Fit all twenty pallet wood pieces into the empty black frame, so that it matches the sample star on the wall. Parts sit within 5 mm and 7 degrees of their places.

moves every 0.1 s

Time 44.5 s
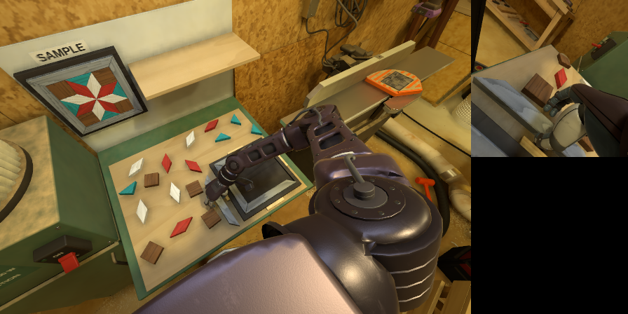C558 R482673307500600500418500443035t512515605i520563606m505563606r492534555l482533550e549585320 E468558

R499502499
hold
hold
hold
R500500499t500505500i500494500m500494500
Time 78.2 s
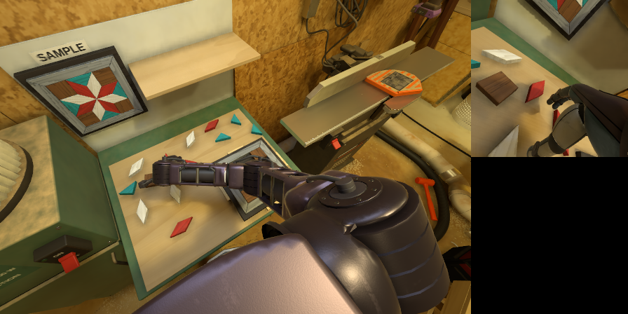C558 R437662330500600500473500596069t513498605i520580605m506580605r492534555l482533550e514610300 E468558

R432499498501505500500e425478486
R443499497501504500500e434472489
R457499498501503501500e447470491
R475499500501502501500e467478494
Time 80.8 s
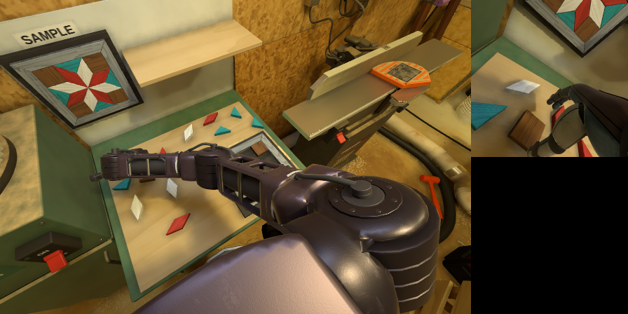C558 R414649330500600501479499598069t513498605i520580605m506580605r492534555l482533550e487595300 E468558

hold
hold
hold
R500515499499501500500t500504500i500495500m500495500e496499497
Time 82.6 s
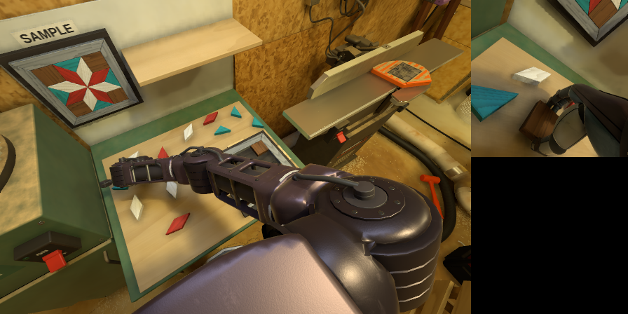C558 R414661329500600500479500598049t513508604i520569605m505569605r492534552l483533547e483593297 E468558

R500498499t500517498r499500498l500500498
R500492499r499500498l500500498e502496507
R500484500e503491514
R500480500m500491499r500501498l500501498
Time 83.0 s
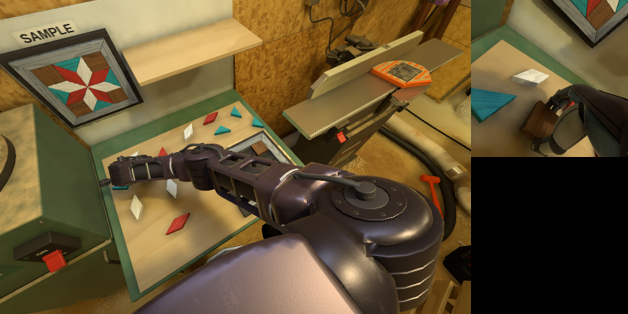C558 R414659330500600500479500598049t512507604i520568605m505568605r491534550l482533545e483592299 E468558

R500479499
R502481501e506491513
R506483504500499500500e508488518
R516488512500498500500r500501499l500501499
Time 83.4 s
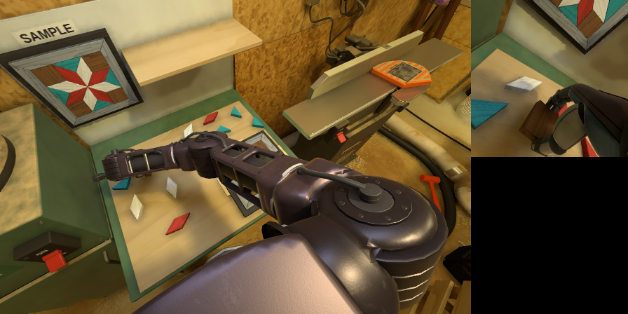C558 R414652330500600500479500598049t512507604i520568605m506569605r492535548l482534543e486588305 E468558

R527492519500496500500
R542495527500494500500
R554497530500493500500e557496533
R563499528500493499500e566494530
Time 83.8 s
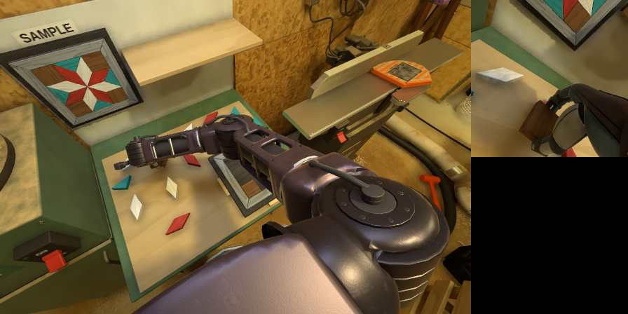C558 R427649338499600500473500596049t512507604i520568605m506569605r492536547l482535543e503587317 E468558

R567500522499492499500e570492525
R569500514499492500500e572492518
R569500508499492500500
R570500501500492500500
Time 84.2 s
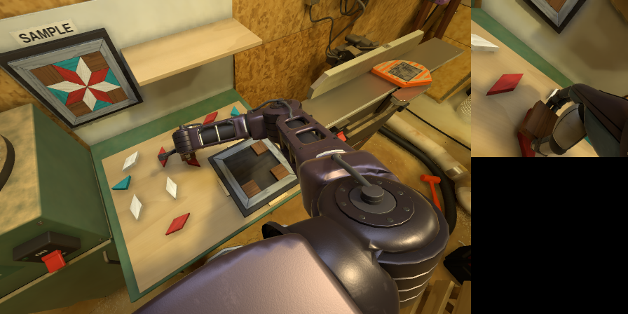C558 R456649347500600500462500593049t512507604i520568605m506569605r492536547l482535543e530583324 E468558

R569500495500492500500
R570500490500492500500
R567501486500492499500
R556504486500493499500
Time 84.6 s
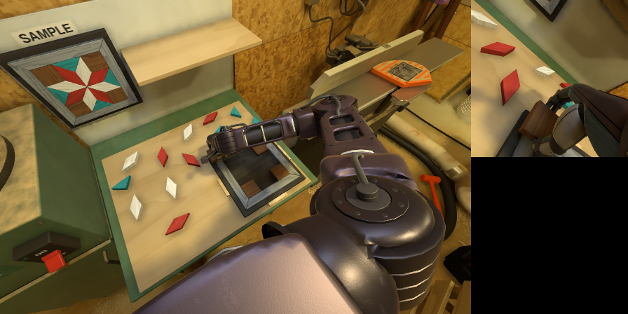C558 R483649344500600500452500588049t512507604i520568605m506569605r492536547l482535543e557578321 E468558

R541507488499495500500
R524510492499497500500
R513510495
R505507498
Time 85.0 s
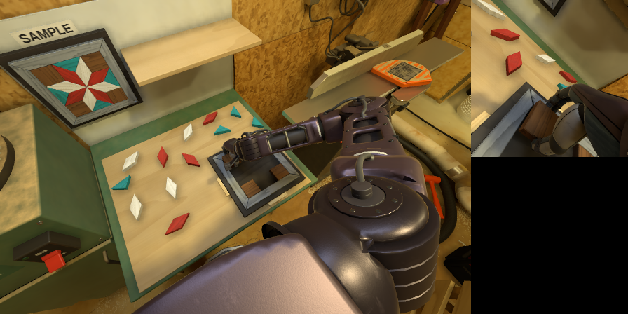C558 R495652341500600500448500585049t512507604i520568605m506569605r492536547l482535543e567576317 E468558

hold
Rt502517498
hold
hold
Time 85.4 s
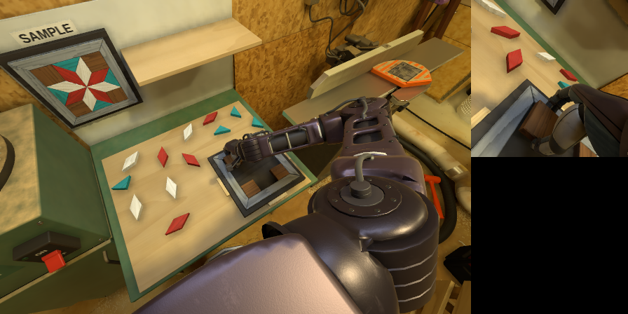C558 R496653340500600499448500585049t513507604i520568605m506568605r492536547l482535543e567576317 E468558

hold
hold
R498499499
hold
hold
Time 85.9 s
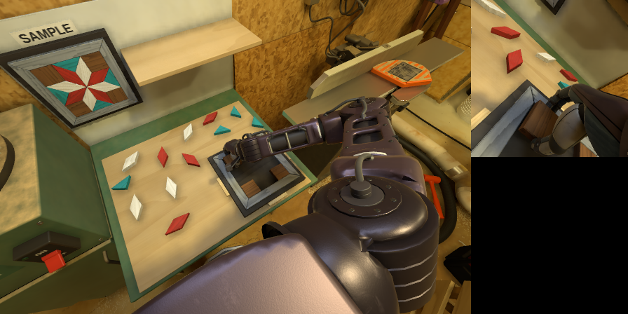C558 R495653340500600499448500585049t513507604i520568605m506568605r492536547l482535543e567576317 E468558

hold
R499501501502499498500
R498502502503499497500
R498504502
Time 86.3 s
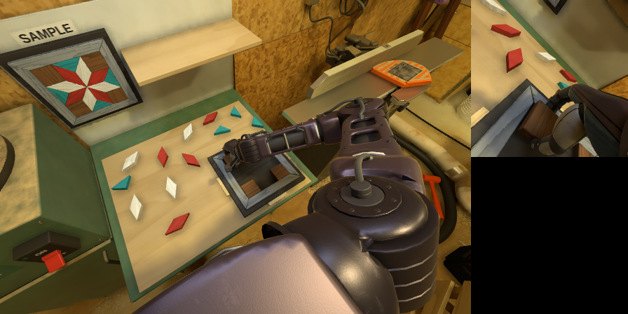C558 R495654341502600502447500585049t513507604i520568605m506568605r492536547l482535543e566577317 E468558

R498505500
R499506499
R498506500
R497504500
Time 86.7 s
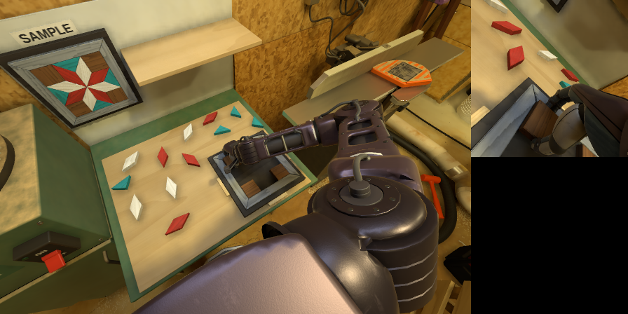C558 R494656342502600502447500585049t513507604i520568605m506568605r492536547l482535543e565578317 E468558

R496501500t500517498
hold
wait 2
Rt500509500i500496500m500495499
R499499499t500501500i500501500m500499500
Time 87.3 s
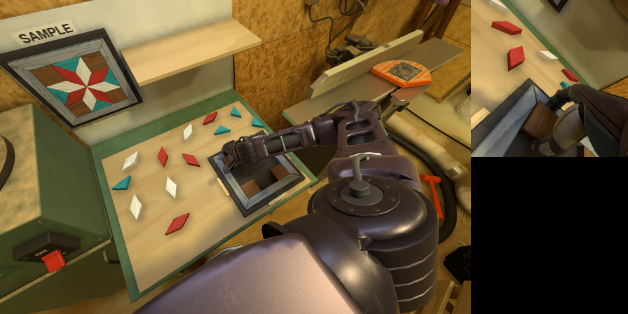C558 R494656342502600502447500585050t512506604i520568605m506568605r492536547l482535543e564579317 E468558

R499497499t500498500i500502500m500502500
R499495499t500496500i500504500m500504500
R499491499m500504500
R499488500t500499500i500504500m500504500r500500501l500500501
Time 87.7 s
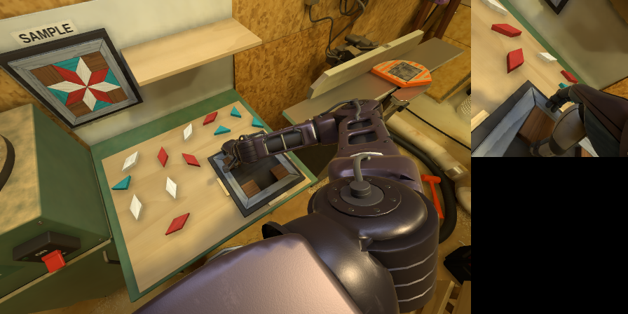C558 R494654341502600502447499585057t512503604i520572605m506573605r492536547l482535543e565578317 E468558

R499487502t500501500i500502500l500499503
R498488507500501499500r500499505l501497503
R495490517500503500500r500499503l500499503
R491493530500506501500l500500502e487495509
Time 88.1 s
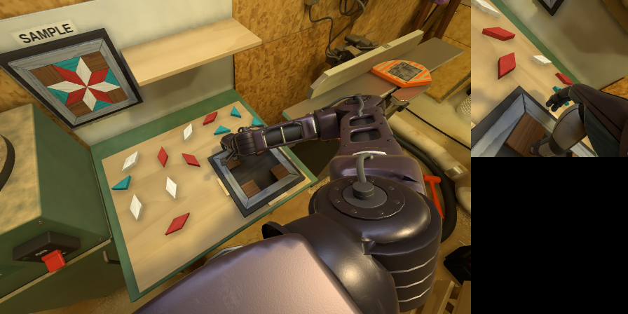C558 R492649346502600502449499586058t512504604i520574605m506574605r492535551l482533546e565576318 E468558

R487496546500509501500r500500502l500500501
R483498558500511501500l500500501
R481499565499512501500l500500501
R482500563500512501500r500500502l500500501
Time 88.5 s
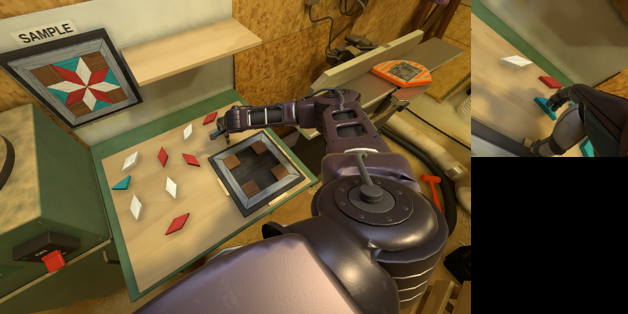C558 R486649369501600500463500593058t512504604i520574605m506574605r492535553l481533548e554576323 E468558

R485504552500510501500l501500501
R489510538501508501500r500499502l501500502e464506505
R493514524501505500500
R497515513501503500500
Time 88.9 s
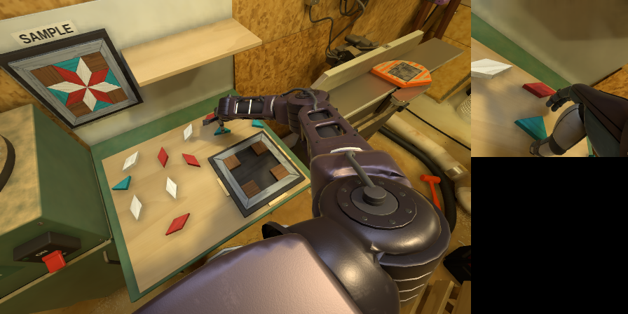C558 R482654383500600500471500596058t512504604i520574605m506574605r492534555l482533549e540578326 E468558

R499511504
R500504501
hold
hold
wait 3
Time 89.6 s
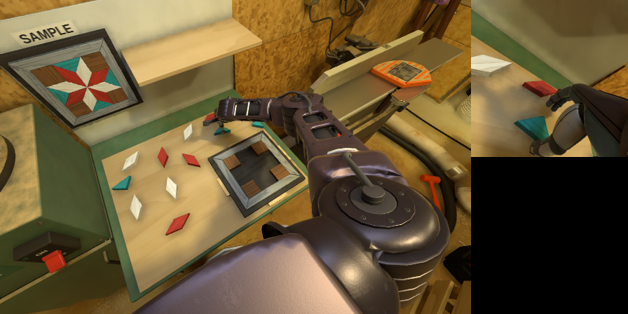C558 R482656384500600500472500596058t512504604i520574605m506574605r492534555l482533550e537580325 E468558

R500500498
hold
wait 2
R501499499t500505500i500494500m500495500
R501500500
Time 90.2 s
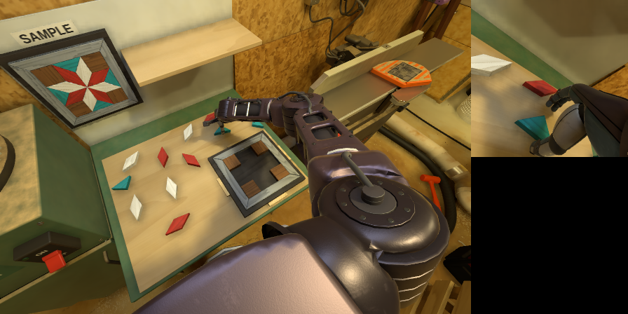C558 R482656384500600500472500596056t512505605i520572605m506573605r492534555l482533550e537580325 E468558

R501501500t500505500i500494500m500495500
Rt500504500i500495500m500495500
R501501499t500504500i500495500m500495500
R500501499t500504500i500495500m500495500
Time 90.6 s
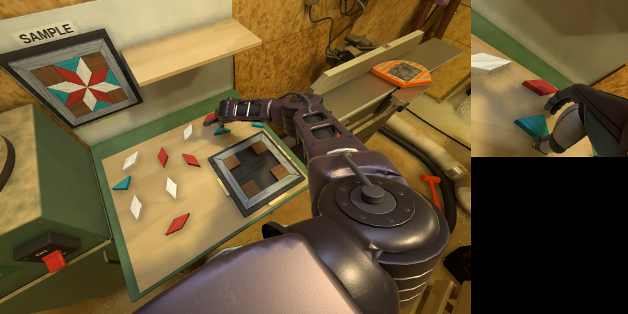C558 R483656384500600500472500596042t513511605i520565605m506566605r492534555l482533550e537581325 E468558

R500505499t500504500i500495500m500495500
R500509499t500504500i500495500m500495500
R500511499t500504500i500495500m500495500
R500509499t500504500i500495500m500494500
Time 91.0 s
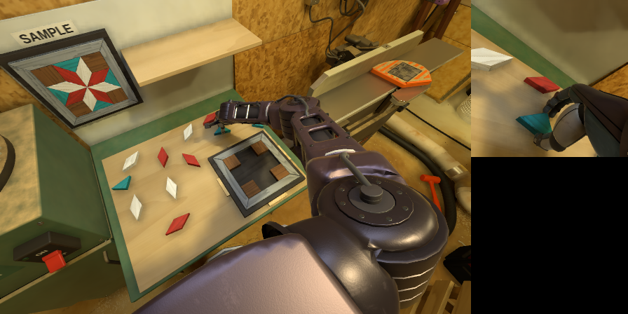C558 R483660384500600500472500596031t513515605i520559605m506560605r492534555l482533550e536582324 E468558

R499506499t500505500i500495500m500494500
Rt500503500i499500500m500499500
Rt501508498i499498499m500498498r500500499l500500499
Rt501513497i499496498m500496497r500500497l500500498
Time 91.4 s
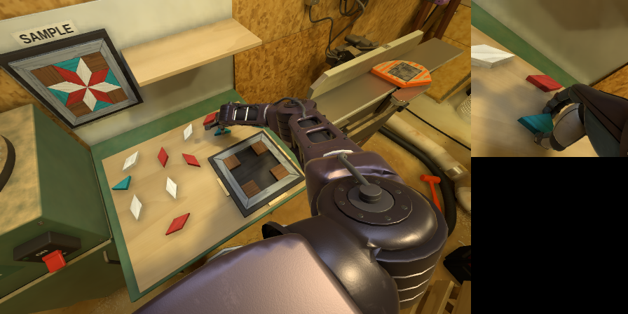C558 R483661384500600500472500596029t513517604i520557605m505558605r492534555l482533549e534583324 E468558

Rt501514497i499495499m500494498
R500500499t501512498i499494499r500500497l501500498
Rt500508499i499496499m500496499l501500498
Rr500500498
Rr500500498l500500498
R500499499r500500498
R500492499
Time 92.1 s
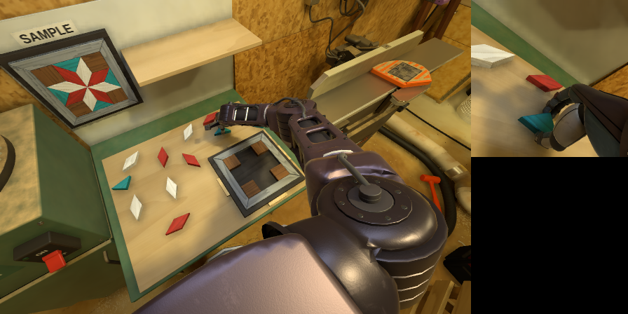C558 R483661384500600500472500596028t512517604i520557605m505558605r492533550l482533545e535583324 E468558

R500484499r500501498l500501498
R500479499
R499478498
R501480496r499501499l500501499
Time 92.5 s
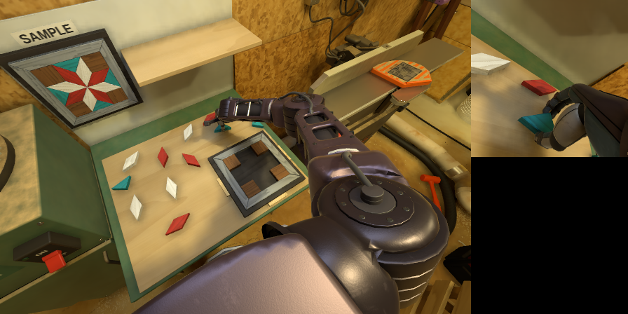C558 R483655384500600500472500596028t512517604i520557605m505558605r492534548l482534543e538580325 E468558

R503483493
R510487485500498500500
R516491475499497500500e531490498
R526495462499495500500r500501500e542490493
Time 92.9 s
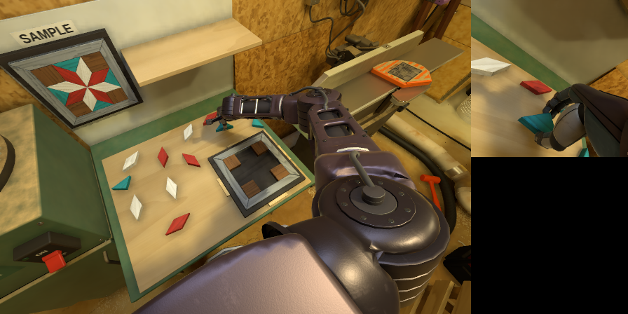C558 R487649379500600500470500595028t512517604i520557605m505558605r491535547l482535543e547577325 E468558

R531498453500495500500t501510498i500495499m500495499e547491488
R536500447500494500500t501512498
R536500445499493500500i499494499m500494498
R536500446499493500500
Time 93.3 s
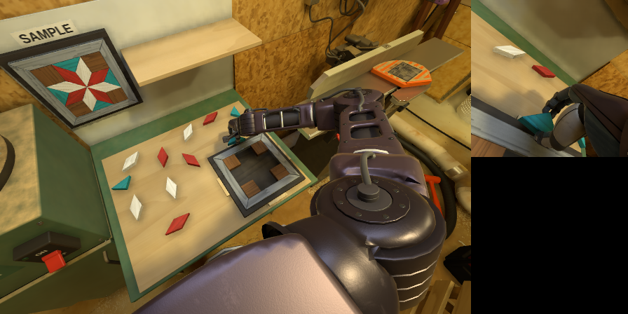C558 R499649360500600501463499593027t512518604i521557605m505558605r491536547l482535543e565573319 E468558

R535500446499493500500
R536500446499494500500
R536500446499494499500
R536501446500493499500
